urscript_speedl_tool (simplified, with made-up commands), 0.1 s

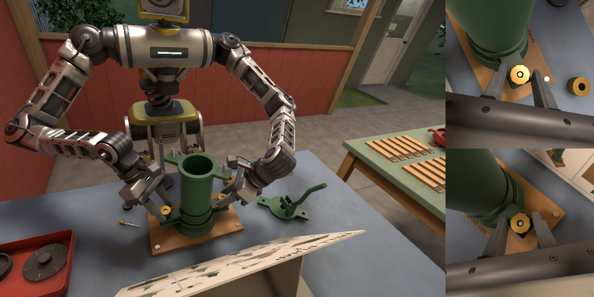R -101 489 377, 54 82 -16, -28 0 -96, 38. L 55 487 434, -55 82 14, 25 0 97, 38. Base. Camera 570, 6 58 81, 99 -11 0

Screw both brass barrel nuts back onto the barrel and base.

right: speedl(in_tool([-0.001, 0.003, 0.002, 1.01, 0.00, -1.48]), a=5)
right: rq_move(167)
left: speedl(in_tool([-0.001, 0.007, -0.005, 1.07, -0.04, -1.51]), a=5)
left: rq_move(167)
set_base([0.000, 0.000, 0.00])
